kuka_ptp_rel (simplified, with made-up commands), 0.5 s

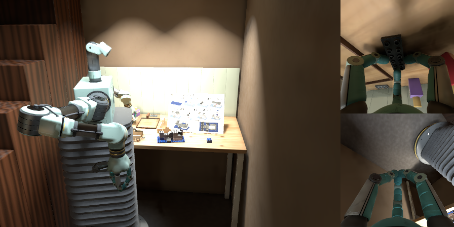R joints 67 123 -82 134 -115 87 84, 149 -517 170, 1 -1 -100, 14 99 -1, 0, tips 0 -6 146, 7 6 146, -6 6 146. L joints 93 113 -129 114 -141 59 172, 195 616 7, 18 22 -96, -97 17 -14, 32, tips 0 24 134, 22 -15 134, -18 -10 132. Torso joints 409. Base. Camera 226 -1427 810, 13 93 -34, 99 -14 -1

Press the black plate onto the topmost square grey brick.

L: PTP_REL {A1 -1.11, A2 0.79, A3 2.70, A4 1.03, A5 0.70, A6 1.64, A7 -1.52}
L: GRIP(16.0)
